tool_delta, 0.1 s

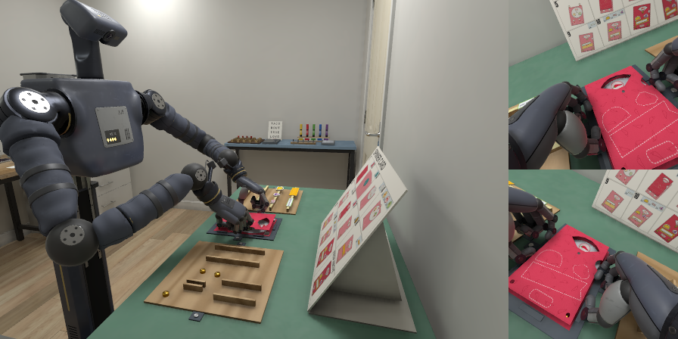R -68 399 840, -5 94 35, 99 10 -13, 17, tips 17 24 106, 17 70 108, 7 44 75, -10 40 66, -21 39 60. L -12 402 959, -5 94 -34, -97 4 26, 18, tips 17 -24 107, 17 -69 107, 6 -43 74, -10 -41 66, -22 -39 60. Camera 412, 0 24 97, 100 2 0

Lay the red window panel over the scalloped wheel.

R502498506500500499500t500500500i500499500m500500500r500500500l500500500 L502503505500500500499t505499501i500499500m500500500l500500500
